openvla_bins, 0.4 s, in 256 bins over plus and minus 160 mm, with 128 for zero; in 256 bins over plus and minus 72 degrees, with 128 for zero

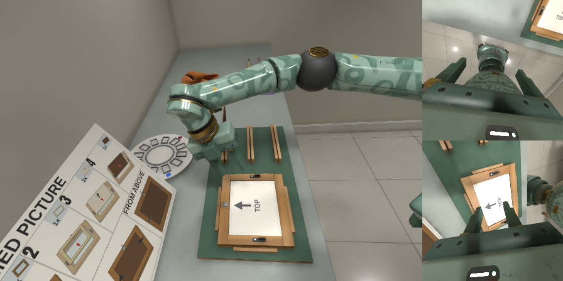R 51 68 613, 49 70 52, 86 -32 -38, 45. L 241 129 235, 12 77 63, 9 -64 76, 110. Base. Camera 572, -12 -77 -63

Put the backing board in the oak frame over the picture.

121 62 154 130 119 138 98 128 128 128 128 128 128 255 128 128 128
